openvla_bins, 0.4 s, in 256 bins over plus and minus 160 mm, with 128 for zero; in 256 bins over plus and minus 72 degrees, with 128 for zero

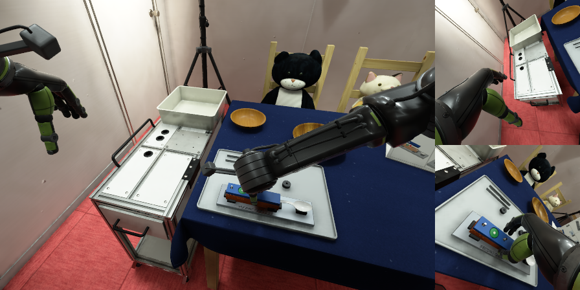R 108 134 562, 13 77 62, 27 -63 73, 42, tips 15 18 124, 24 75 125, 7 75 126, -10 41 62, -22 40 56. L -293 -33 389, 0 77 63, 12 63 -77, 96, tips 15 12 123, 21 -106 124, 4 -106 125, -13 -107 122, -28 -104 102. Base. Camera 517, 0 -77 -63

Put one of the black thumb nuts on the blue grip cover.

128 126 127 128 128 128 97 128 132 128 128 124 128 128 124 128 128 127 130 128 127 130 128 128 128 128 128 128 255 128 128 128 128 128 128 128 128 128 128 128 128 128 128 128 128 128 128
